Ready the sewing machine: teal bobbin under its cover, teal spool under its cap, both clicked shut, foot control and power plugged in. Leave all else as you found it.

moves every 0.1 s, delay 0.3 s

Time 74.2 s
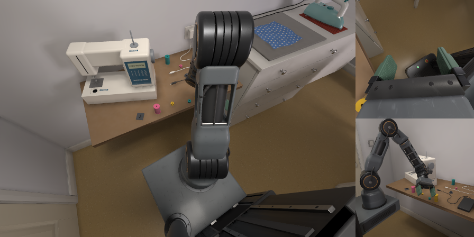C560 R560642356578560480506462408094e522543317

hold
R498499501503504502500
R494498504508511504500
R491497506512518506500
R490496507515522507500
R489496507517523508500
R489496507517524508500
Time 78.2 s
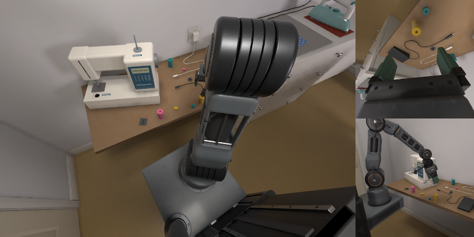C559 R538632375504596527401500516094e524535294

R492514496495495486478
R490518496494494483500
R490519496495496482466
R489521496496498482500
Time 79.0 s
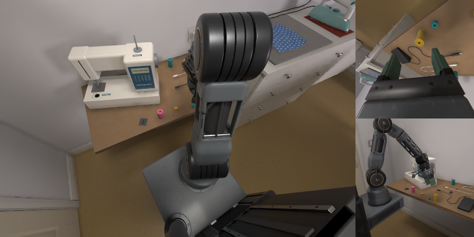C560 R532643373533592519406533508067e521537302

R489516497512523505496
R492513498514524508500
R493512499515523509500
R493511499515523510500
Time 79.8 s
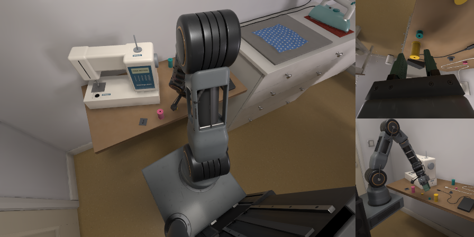C560 R524656371540589522423520561041e514542314

R504515504503505502500
R503509503
R502503501
hold
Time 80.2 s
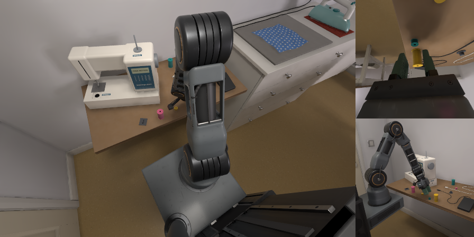C560 R524664372537589526442500581036e513544319

R500500500
hold
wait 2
R506508505
R511516510500500500478
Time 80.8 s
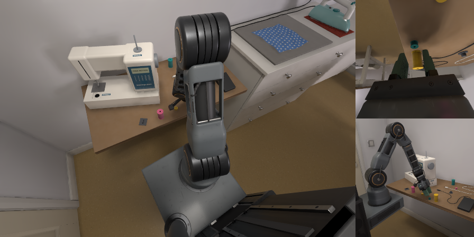C560 R524666372537589527442500581036e513546321

R510518509
R506514505
R503507502
hold
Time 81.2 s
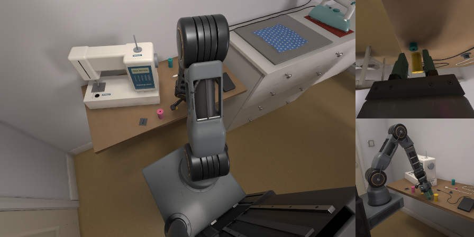C560 R527670375537589526442500581036e514548325

hold
hold
hold
R494488497500498500500
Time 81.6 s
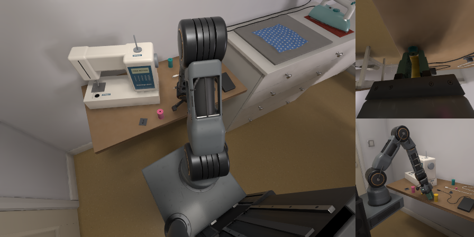C560 R528673376537589526442500581020e515551329

R486477495500496501500
R475475495501491502500
R467480497501486504500
R462484498501483504500
R462487498502482505500
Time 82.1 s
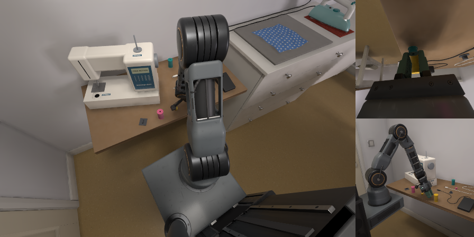C560 R526670375536589527440499580019e514548324

R462489498502482505500
R462489498501482505500
R462489498501481505500
R461489499502481505500
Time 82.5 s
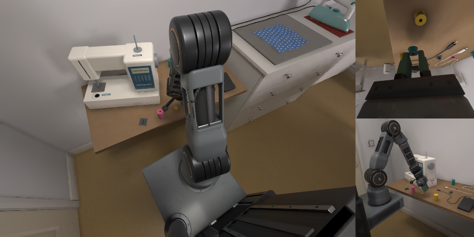C559 R510661374523590537423494564019e511542315

R460488498502482505500
R457488498501483504500
R452488498500484503500
R447489498500486503500
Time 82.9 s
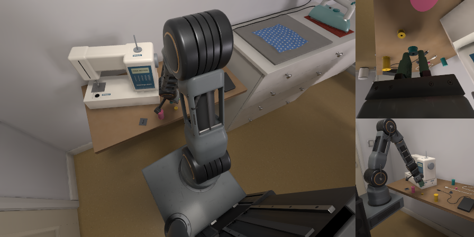C560 R494656373506590543409487540019e509540309

R445491498500489501500
R446493499500492500500
R446494500500492498500
R446494500501492497500
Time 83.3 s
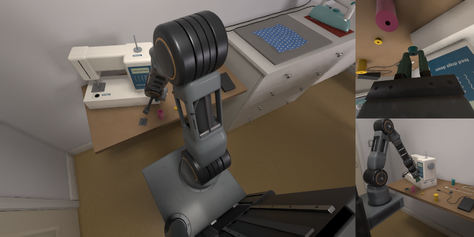C560 R477651372493590544404483521019e506540306

R446494500501492496500
R446495500501492496500
R446495501501492496500
R446494501502492497500
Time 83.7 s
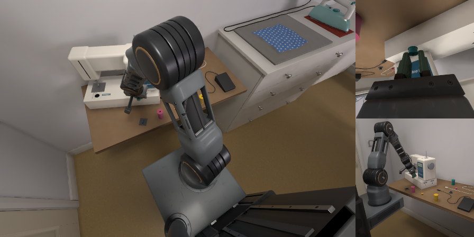C560 R451648372489590543401485506019e496543307

R446494501502492497500
R446495500502492496500
R446495500502492496500
R447495501502492497500
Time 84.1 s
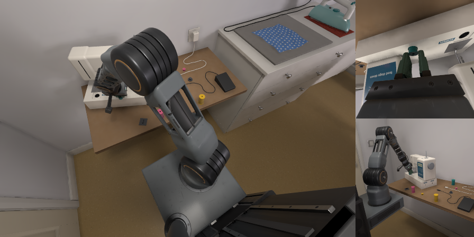C560 R430646373490590543401490496019e485549309

R452499506501493497500
R460505512501494498500
R475509514501496499500
R489509513
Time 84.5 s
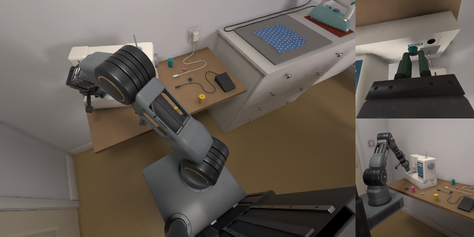C559 R404643373490589544402497483019e473559311

R497506509
hold
R500500501
hold
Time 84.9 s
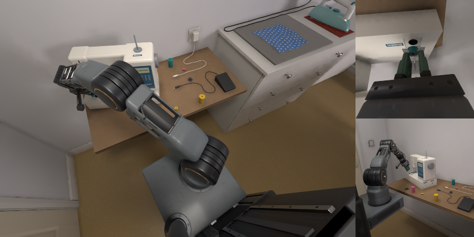C560 R393646377490589544403500477019e465571314

hold
hold
hold
R499507507
R498513514
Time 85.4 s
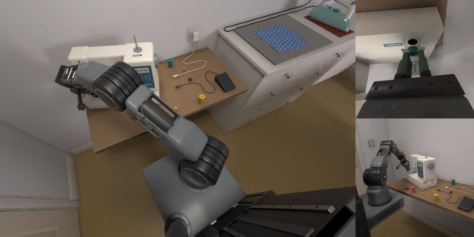C560 R393647379489589544403500477019e465572315

R499516514
R500513509
R500510503
R499508501
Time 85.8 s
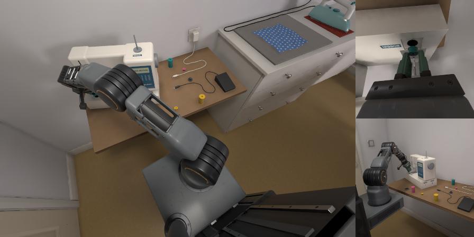C560 R392650382489589544403500477019e464575317

R499505501
R500503501
hold
R500501500
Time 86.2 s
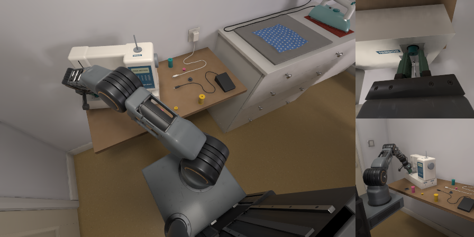C560 R392655384489589544403500477019e463578318

hold
hold
hold
R501500500500500500513
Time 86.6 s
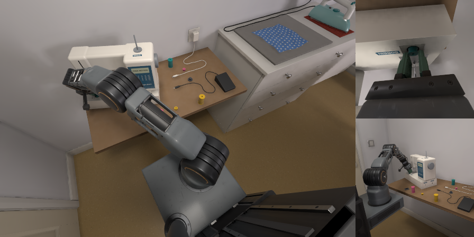C560 R392656385489589545403500477019e462579319

hold
R500500500
hold
hold
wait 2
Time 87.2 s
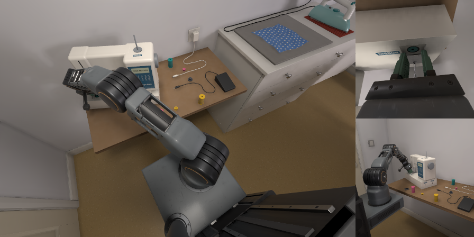C560 R392656385489589545403500477032e462579319

hold
R503490491499500500500
R506478482498499500500
R511467477496495502500
R517462476492491503503
R522457477488488503500
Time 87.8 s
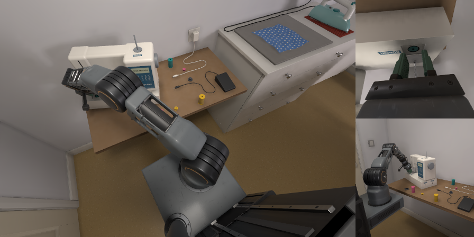C560 R392655383489589544403500477032e463577318

R523456478486486503500
R524455478486484503500
R525455478486482503504
R525457478489478503500
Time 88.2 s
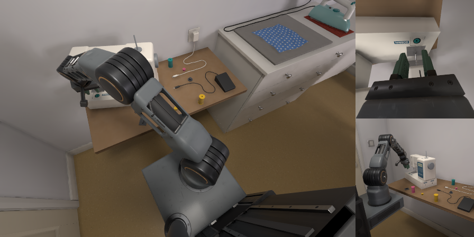C559 R400637372480593530407492464032e473561313

R525461480494473502500
R523469483500471501500
R521478486504470501500
R525487488506470502503
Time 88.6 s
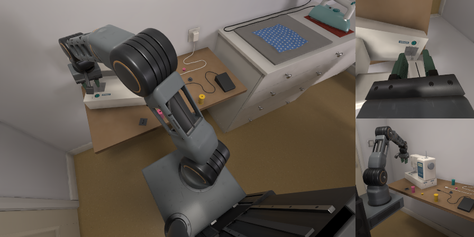C560 R410619362471595507421480441036e486548308

R531495488507472504500
R538507489506479507500
R543519490504486509500
R545527492502492510500
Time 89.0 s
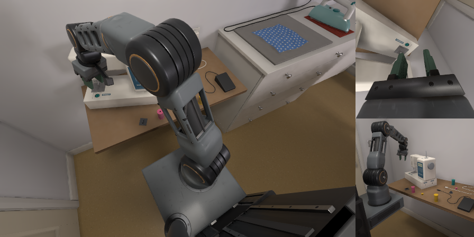C560 R420610356467594500454484413039e496541302

R543530493501495510500
R539535494502496508500
R535540494503495505503
R530545495504494502500
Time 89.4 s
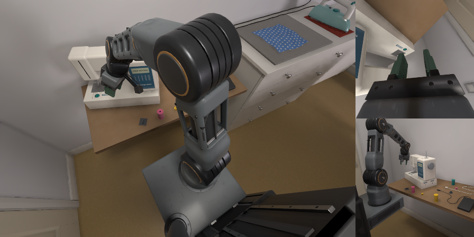C559 R438619352454589498473484405039e508536296

R525549496506494499500
R520552497507494497500
R517553497508493495500
R511550498507494495500
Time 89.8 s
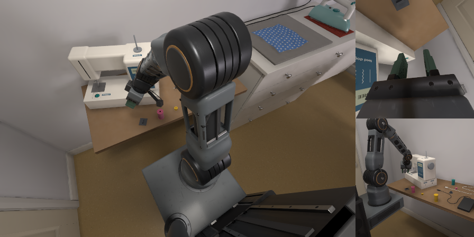C560 R452636350449586499481487403039e511536296

R506546498506495496500
R500535499
R496522500
R496509501501499500500
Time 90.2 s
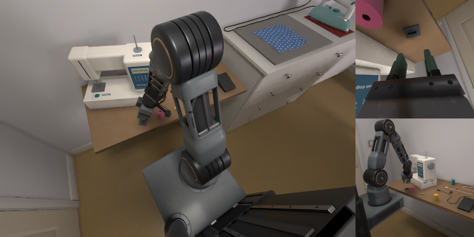C560 R458658348454589503489498401042e505540308

R498503500
R499500500
hold
hold
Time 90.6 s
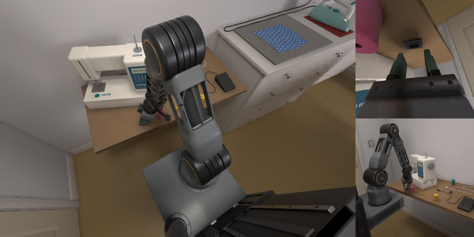C560 R458666348455589504492500400042e500546315

R494504501500501500500
R488509502
R487513502
R490513501500500500460
R494511500500500500460
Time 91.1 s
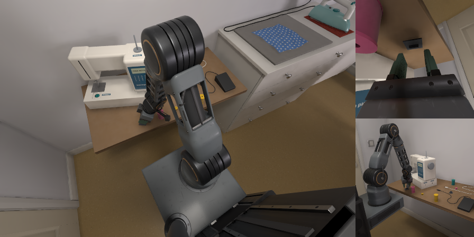C559 R456667349455589504491500400042e498546316

R497508500500500500460
R499504500500500500460
hold
hold
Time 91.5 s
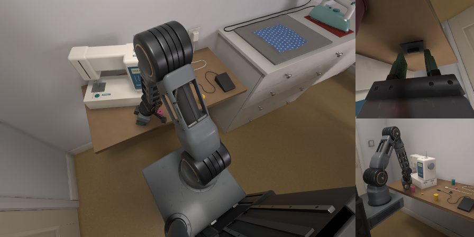C560 R452672349455589504491500400040e494550319

hold
hold
R502486500
R503472501501500500500
R494461502503500501500
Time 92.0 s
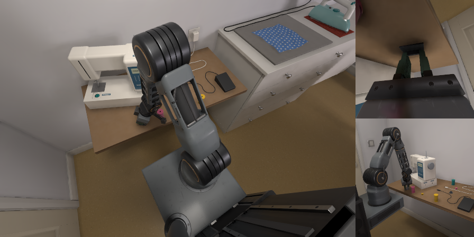C560 R452673349455589504491500400023e493551320

R482456503504499501500
R472454504504498502500
R469454505504498502500
R468454506505498502500
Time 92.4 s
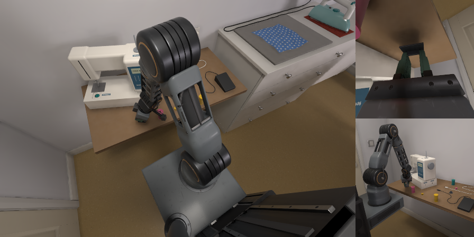C560 R451663349455589506491502400023e498545313

R468453506505498502500
R467454506505499502500
R466457507505499501500
R462466510504501498500
